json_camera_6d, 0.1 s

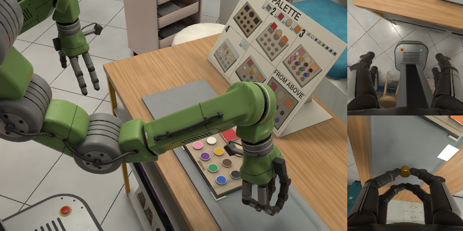R 206 189 838, 27 84 48, 69 -51 52, 17, tips 18 -16 146, 18 17 146, -18 5 142, -18 -6 143. L -272 -118 1135, 1 72 69, 55 57 -61, 126, tips 18 74 147, 18 -74 147, -18 -74 147, -18 74 147. Base. Camera 803, -2 -72 -69
{"right": {"position": [0.206, 0.189, 0.838], "rotation": [-0.675, -0.190, 0.713, 0.688, -0.512, 0.515], "gripper": 0.017, "thumb": [0.018, -0.016, 0.146], "index": [0.018, 0.017, 0.146], "middle": [-0.018, 0.005, 0.142], "ring": [-0.018, -0.006, 0.143]}, "left": {"position": [-0.272, -0.118, 1.135], "rotation": [0.835, -0.387, 0.391, 0.549, 0.571, -0.610], "gripper": 0.126, "thumb": [0.018, 0.074, 0.147], "index": [0.018, -0.074, 0.147], "middle": [-0.018, -0.074, 0.147], "ring": [-0.018, 0.074, 0.147]}, "base": [0.000, 0.000, 0.000]}

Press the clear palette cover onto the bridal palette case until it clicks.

{"right": {"position": [0.188, 0.151, 0.869], "rotation": [-0.677, -0.192, 0.710, 0.688, -0.509, 0.518], "gripper": 0.003, "thumb": [0.018, 0.000, 0.139], "index": [0.018, -0.008, 0.135], "middle": [-0.018, -0.008, 0.136], "ring": [-0.018, 0.007, 0.135]}, "left": {"position": [-0.272, -0.118, 1.136], "rotation": [0.835, -0.387, 0.391, 0.550, 0.571, -0.610], "gripper": 0.126, "thumb": [0.018, 0.074, 0.147], "index": [0.018, -0.074, 0.147], "middle": [-0.018, -0.074, 0.147], "ring": [-0.018, 0.074, 0.147]}, "base": [0.000, 0.000, 0.000]}
